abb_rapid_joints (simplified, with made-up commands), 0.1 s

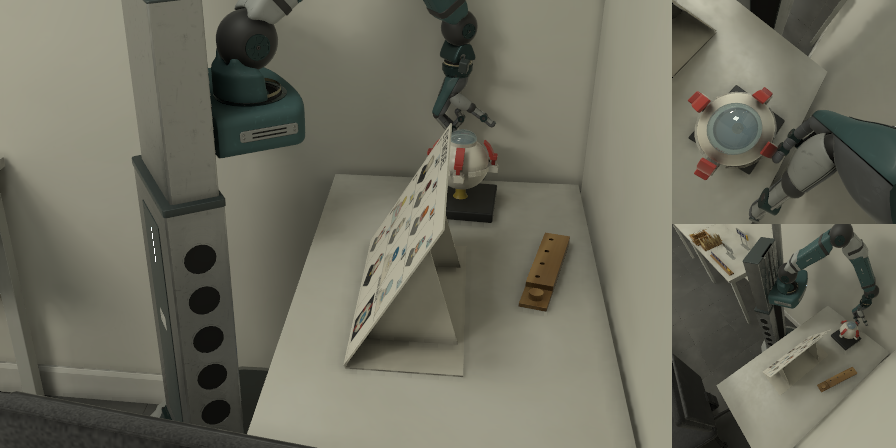R joints -3 40 106 33 -134, 549 -5 135, 44 -41 -80, -58 54 -60, 41, tips 15 -12 123, 21 47 121, 5 40 64. Torso joints 679. Base. Camera -426 -1558 887, 34 81 -47, 92 -40 -2
MoveAbsJ [-3.5,40.5,106.4,33.0,-133.6], v10, fine, tool0;
g_MoveTo 40.8;
Set_thumb [15.4,-12.1,123.0];
Set_index [20.6,47.4,121.2];
Set_middle [5.0,40.0,63.7];
Set_torso [678.8];
Set_base [0.0,0.0,0.0];

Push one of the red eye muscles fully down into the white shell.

MoveAbsJ [-3.4,41.6,106.3,31.9,-133.7], v60, fine, tool0;
g_MoveTo 40.6;
Set_thumb [14.9,-11.7,122.7];
Set_index [20.9,47.1,120.7];
Set_middle [5.0,40.0,63.6];
